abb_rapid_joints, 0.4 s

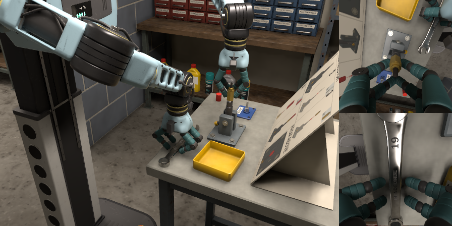R joints 76 8 -119 89 74 -60 91, 366 12 -5, 0 0 -100, 100 -3 0, 29, tips 19 -22 109, 19 23 109, -19 23 109, -19 -23 109. L joints 79 44 -92 101 -100 82 -109, 471 168 143, 0 0 -100, -97 -22 0, 13, tips 19 14 130, 19 -15 131, -19 -4 127, -19 6 127. Torso joints 808. Base. Camera 682 -688 575, -38 77 -51, 90 43 -1
T_ROB_R: MoveAbsJ [75.8,7.7,-119.0,89.2,74.0,-59.7,91.4], vmax, fine, tool0;
T_ROB_R: g_MoveTo 29.1;
T_ROB_R: Set_thumb [18.6,-22.5,108.6];
T_ROB_R: Set_index [18.6,22.8,109.2];
T_ROB_R: Set_middle [-18.6,22.5,109.2];
T_ROB_R: Set_ring [-18.6,-22.6,108.8];
T_ROB_L: MoveAbsJ [79.0,43.8,-92.4,100.6,-100.1,81.6,-109.3], vmax, fine, tool0;
T_ROB_L: g_MoveTo 12.6;
T_ROB_L: Set_thumb [19.0,14.3,130.1];
T_ROB_L: Set_index [18.6,-14.5,130.8];
T_ROB_L: Set_middle [-18.6,-4.5,127.1];
T_ROB_L: Set_ring [-18.6,6.0,127.3];
Set_torso [807.6];
Set_base [0.0,0.0,0.0];

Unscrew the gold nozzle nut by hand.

T_ROB_R: MoveAbsJ [75.8,7.6,-119.0,89.1,73.9,-59.6,91.4], vmax, fine, tool0;
T_ROB_R: g_MoveTo 29.5;
T_ROB_R: Set_thumb [18.6,-23.3,108.5];
T_ROB_R: Set_index [18.6,23.4,108.9];
T_ROB_R: Set_middle [-18.6,23.0,108.7];
T_ROB_R: Set_ring [-18.6,-22.5,108.9];
T_ROB_L: MoveAbsJ [75.9,43.2,-89.1,103.4,-102.2,84.0,-45.5], vmax, fine, tool0;
T_ROB_L: g_MoveTo 0.4;
T_ROB_L: Set_thumb [19.0,-1.4,123.3];
T_ROB_L: Set_index [18.6,11.1,117.9];
T_ROB_L: Set_middle [-18.6,10.0,119.2];
T_ROB_L: Set_ring [-18.6,-8.4,119.3];
Set_base [0.1,-0.1,0.0];
